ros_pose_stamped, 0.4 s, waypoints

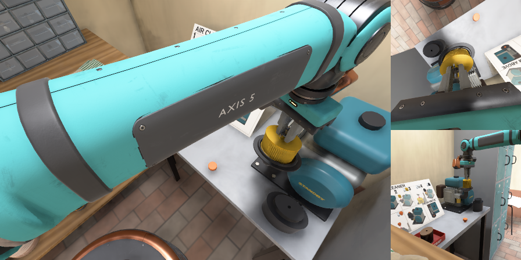R 635 -216 1002, 0 0 -100, 42 91 0, 14. Camera 336 -225 1363, 44 40 -80, 59 -81 -8
pose: {position: {x: 0.6348, y: -0.2162, z: 1.0020}, orientation: {x: -0.215, y: -0.977, z: 0.002, w: 0.001}}
gripper: {position: 0.0145}

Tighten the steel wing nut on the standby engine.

pose: {position: {x: 0.6341, y: -0.2158, z: 1.0007}, orientation: {x: -0.672, y: -0.741, z: 0.001, w: 0.002}}
gripper: {position: 0.0065}
